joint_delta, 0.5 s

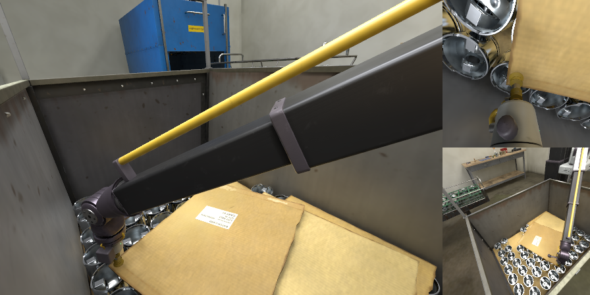R joints 58 63 316 305 -1 -57 -102, 579 -843 308, 4 -9 -100, -70 71 -9, 40. Torso joints 506. Camera 585 -363 783, -56 -73 -38, -78 62 -4

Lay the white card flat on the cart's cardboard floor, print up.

R529519472472512459402500
